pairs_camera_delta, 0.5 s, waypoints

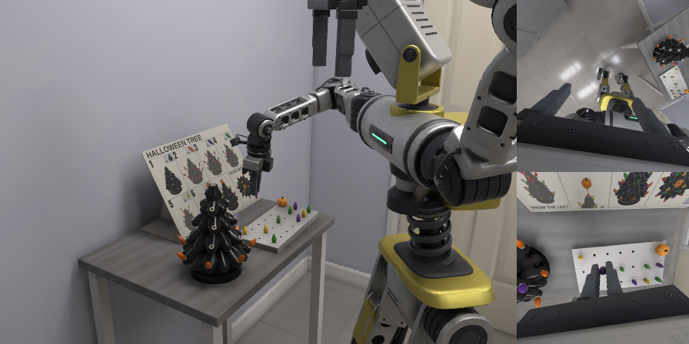R -11 53 1411, -8 88 46, 38 -40 83, 12. L 104 -158 677, 0 94 33, -14 -33 93, 110. Base. Camera 669, 0 -94 -34

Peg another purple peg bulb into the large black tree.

R: position x=-138 y=-1 z=-126 rotation rx=+2.7 ry=-0.4 rz=-15.5 grip=-12 | L: position x=+0 y=+0 z=+0 | base forward=+0 left=+0 turn_left=+0.0
